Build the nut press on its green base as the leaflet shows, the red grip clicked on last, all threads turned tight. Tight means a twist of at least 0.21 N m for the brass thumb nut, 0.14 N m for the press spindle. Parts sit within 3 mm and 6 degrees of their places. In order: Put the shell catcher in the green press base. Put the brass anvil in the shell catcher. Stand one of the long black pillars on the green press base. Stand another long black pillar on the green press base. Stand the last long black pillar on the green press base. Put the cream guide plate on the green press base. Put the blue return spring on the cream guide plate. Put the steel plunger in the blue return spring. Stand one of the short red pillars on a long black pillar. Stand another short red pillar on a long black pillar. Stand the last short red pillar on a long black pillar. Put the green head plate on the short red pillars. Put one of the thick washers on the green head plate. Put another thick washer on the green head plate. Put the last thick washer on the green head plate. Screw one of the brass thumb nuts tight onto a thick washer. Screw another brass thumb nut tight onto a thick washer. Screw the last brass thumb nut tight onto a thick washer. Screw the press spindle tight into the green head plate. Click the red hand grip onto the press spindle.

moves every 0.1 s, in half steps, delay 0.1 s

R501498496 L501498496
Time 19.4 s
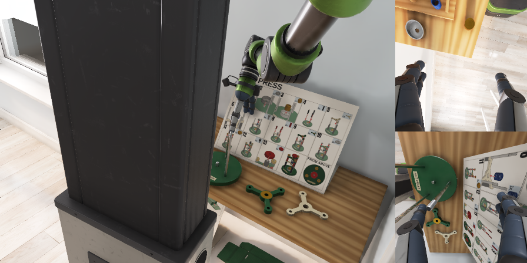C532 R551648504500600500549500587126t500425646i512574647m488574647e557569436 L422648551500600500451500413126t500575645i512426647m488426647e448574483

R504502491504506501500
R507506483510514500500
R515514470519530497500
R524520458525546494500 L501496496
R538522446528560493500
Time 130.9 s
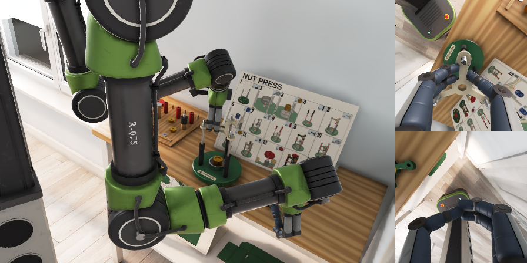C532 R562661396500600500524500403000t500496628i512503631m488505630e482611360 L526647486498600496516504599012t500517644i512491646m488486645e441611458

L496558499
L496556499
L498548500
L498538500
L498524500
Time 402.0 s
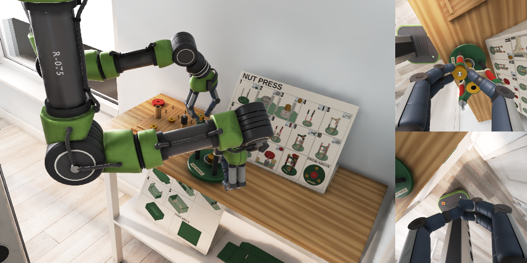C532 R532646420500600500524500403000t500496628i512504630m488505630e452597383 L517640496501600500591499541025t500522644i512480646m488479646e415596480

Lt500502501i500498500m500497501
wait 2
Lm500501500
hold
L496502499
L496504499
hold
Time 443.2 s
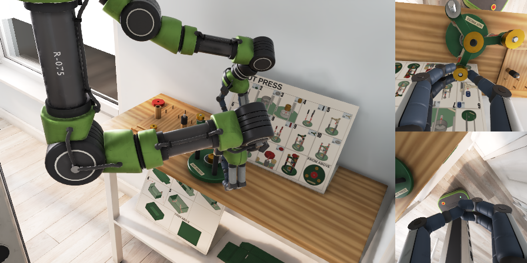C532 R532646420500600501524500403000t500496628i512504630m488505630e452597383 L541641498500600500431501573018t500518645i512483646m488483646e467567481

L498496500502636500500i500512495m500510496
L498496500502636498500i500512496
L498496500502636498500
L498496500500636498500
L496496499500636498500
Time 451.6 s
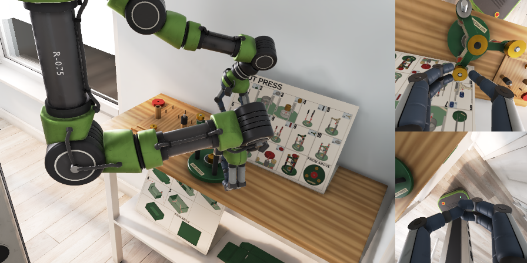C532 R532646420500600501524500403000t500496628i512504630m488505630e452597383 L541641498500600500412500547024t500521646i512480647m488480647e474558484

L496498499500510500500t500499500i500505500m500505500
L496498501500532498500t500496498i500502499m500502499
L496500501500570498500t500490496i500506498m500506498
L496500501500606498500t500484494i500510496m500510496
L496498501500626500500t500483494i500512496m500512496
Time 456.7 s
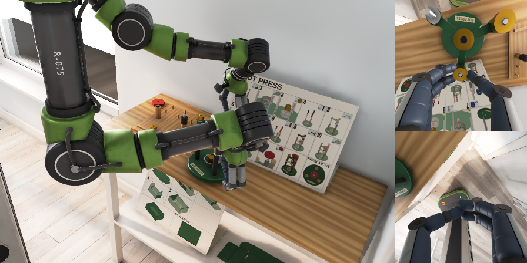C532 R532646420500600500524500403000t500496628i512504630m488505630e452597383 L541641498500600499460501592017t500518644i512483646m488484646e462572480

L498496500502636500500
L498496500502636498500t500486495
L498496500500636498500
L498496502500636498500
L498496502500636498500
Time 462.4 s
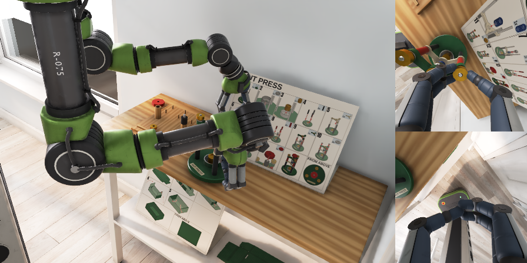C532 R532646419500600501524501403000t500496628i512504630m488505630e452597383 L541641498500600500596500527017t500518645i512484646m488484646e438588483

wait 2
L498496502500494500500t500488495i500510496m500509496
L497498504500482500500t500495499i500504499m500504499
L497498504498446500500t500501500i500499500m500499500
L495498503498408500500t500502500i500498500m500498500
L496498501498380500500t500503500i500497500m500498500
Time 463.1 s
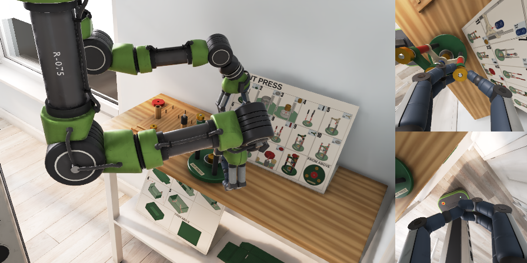C532 R532646419500600501524500403000t500496628i512504630m488505630e452597383 L541641498500600501593500536019t500519645i512483647m488483647e439588483

L498498502500368500500i500497500
L500498500502364500500m500499500
L500498502502364500500
L498496500502364500500t500499500
L498496502502364500500i500498500m500498500
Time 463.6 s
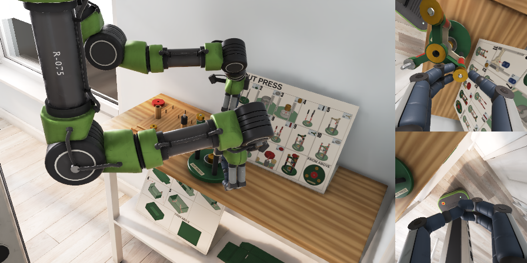C532 R532646420500600500524500403000t500496628i512504630m488505630e452597383 L541641498500600499520501598025t500522645i512480647m488480647e453580480

L496496501502364500500t500501500
L496496501502364500500t500501500
L496496501502364500500
L496496501502372502500
L494496501500408502500
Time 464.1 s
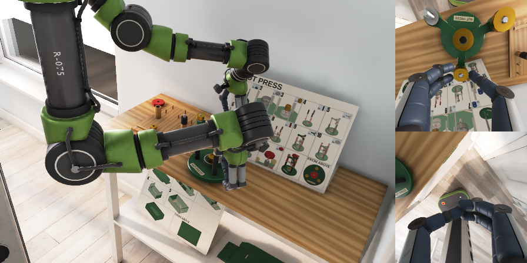C532 R532646420500600500524500403000t500496628i512504630m488505630e452597383 L541641498501600500438501579027t500522645i512478647m488478647e467567481

L493494503500448502500
hold
L496496501
hold
hold
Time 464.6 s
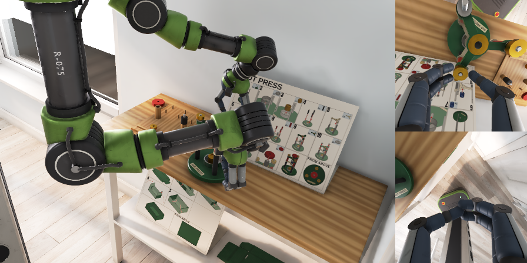C532 R532646420500600501524500403000t500496628i512504630m488505630e452597383 L541641498500600500412500547027t500523645i512478647m488478647e474558484

L496498499
L496498499500502500500t500496501i500505500m500506500
L496498499500504500500
L496498499500506498500t500496500i500505500
L496498501500508498500t500499500i500505500m500506500
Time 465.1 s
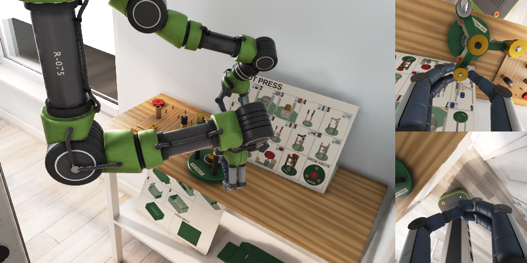C532 R532646420500600501524500403000t500496628i512504630m488505630e452597383 L541641498499600500412500548021t500520646i512482647m488482647e475557484

L496498501500532498500t500498499i500501499m500502499
L496498501500570500500t500492497i500505498m500506498
L496500501500606500500t500485495i500509497m500510496
L496498501500626500500t500482493i500512496m500513495
L498498502500634500500
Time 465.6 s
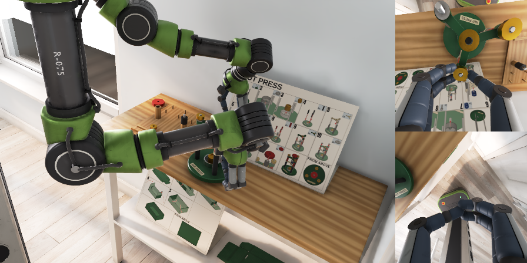C532 R532646420500600501524500403000t500496628i512504630m488505630e452597383 L541641498500600499439501579018t500518645i512483646m488484647e468565482

L498496502502636500500
L498496502502636498500
L498496500502636498500i500512495
L496496499500636498500
L496496499500636498500
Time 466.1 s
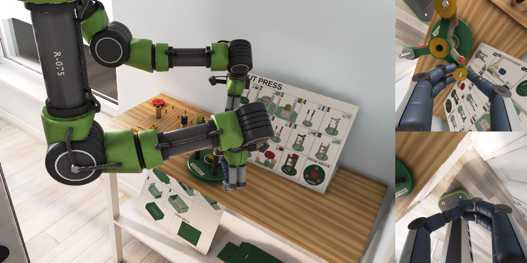C532 R532646420500600501524501403000t500496628i512504630m488505630e452597383 L541641498499600499530501595017t500518645i512484646m488484647e451581480

L496496501500636498500
L496496499500636498500
L498496502501612496500
L498496502499572496500
hold
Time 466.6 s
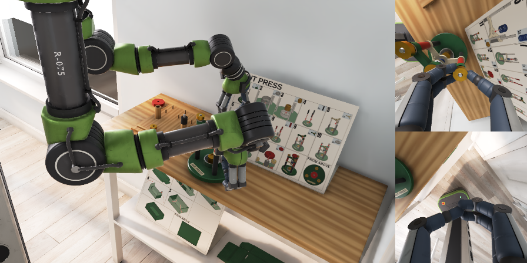C532 R532646419500600501524501403000t500496628i512504630m488505630e452597383 L541641498499600501594501535017t500518645i512484646m488484647e439587482

hold
hold
hold
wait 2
L498496502500492500500t500490497i500507498m500508498
L498498502500482500500t500498500i500501500m500501500
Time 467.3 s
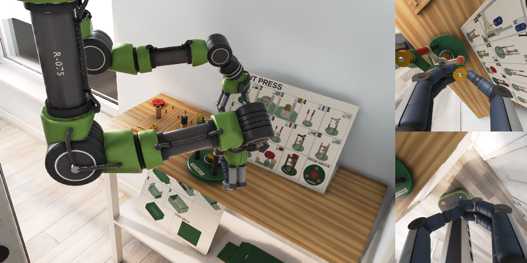C532 R532646419500600501524501403000t500496628i512504630m488505630e452597383 L541641498500600500596500527017t500518645i512484646m488484647e438588483

L495498503500446500500t500501500i500499500m500499500
L495498503498408502500t500502500i500498500m500498500
L496500501498380500500t500503499i500496499m500497499
L498498502500368500500i500496500
L498498500502364498500t500501500i500498500
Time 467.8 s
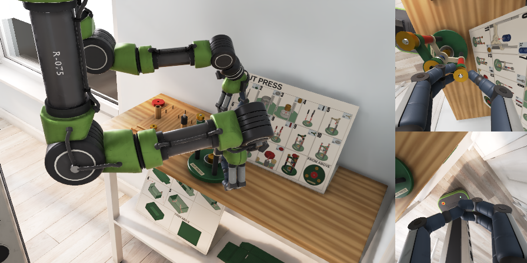C532 R532646420500600500524500403000t500496628i512504630m488505630e452597383 L541641498499600499577501564023t500521646i512481646m488481647e441586482

L500496502502364500500t500501500
L500496500502364500500m500498500
L498496502502364500500i500499500
L498496502502364500500m500499500
L496496501502364500500
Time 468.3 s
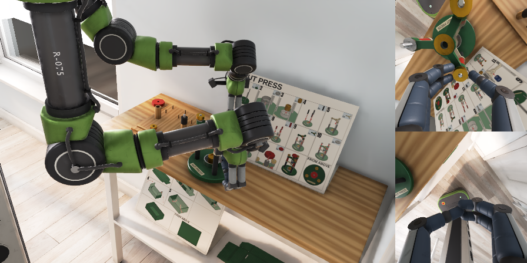C532 R532646420500600500524500403000t500496628i512504630m488505630e452597383 L541641498500600499492501600027t500523645i512479646m488478647e456577480

L496496501502364500500
L494496501500372502500
L493496503500408502500
L493496503500448502500
hold
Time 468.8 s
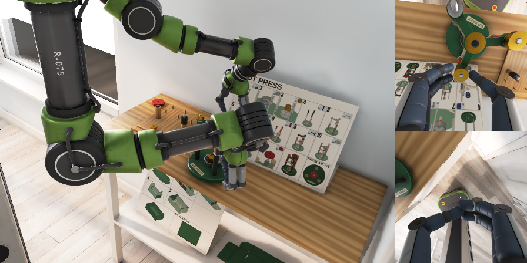C532 R532646420500600501524500403000t500496628i512504630m488505630e452597383 L541641498500600500416500555028t500523645i512478646m488478647e473560483

hold
hold
hold
L496498499500502500500t500496500i500504500m500505500
L496498499500506500500
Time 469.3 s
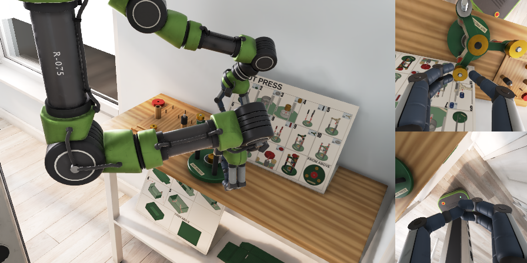C532 R532646419500600501524500403000t500496628i512504630m488505630e452597383 L541641498500600500412500547027t500523645i512478646m488478647e475557484

L496498499500508498500t500496500i500504500m500505500
L496498501500516498500t500496500i500504500m500505500
L496498501500550498500t500501500i500504500m500500499
L498498502500588500500t500498499i500502499m500503499
L498498502500618500500t500491497i500506498m500507498
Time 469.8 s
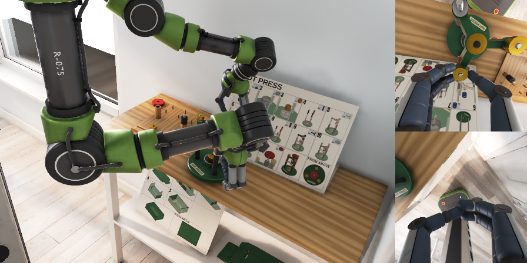C532 R532646420500600501524500403000t500496628i512504630m488505630e452597383 L541641498500600500417500556020t500520646i512482647m488482647e472561483

L498498502500632500500t500484494i500509496m500511496
L496496501502636500500t500486495m500510497
L496496501502636498500t500488495i500508497m500508497
L496496501502636498500t500487495i500509497m500509497
L498496502500636498500t500486494i500510496m500511496
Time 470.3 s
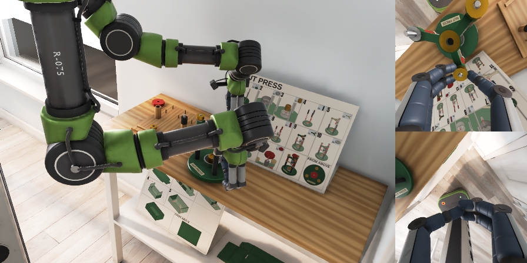C532 R532646420500600501524500403000t500496628i512504630m488505630e452597383 L541641498500600499492501600018t500518645i512483646m488484646e456577480

L498496502500636498500t500485494i500511496
L496496499500636498500
L496496499500636498500
L498496500500628498500
L498496502501592496500
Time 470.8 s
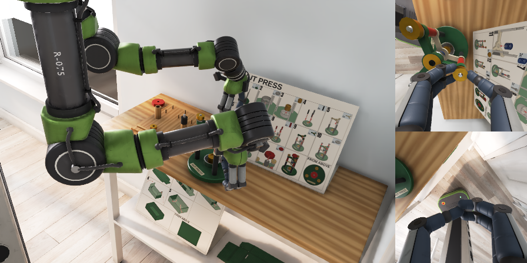C532 R532646420500600501524501403000t500496628i512504630m488505630e452597383 L541641498499600500578501563017t500518645i512484646m488484646e442586481

hold
hold
L498496502498506500500
hold
hold
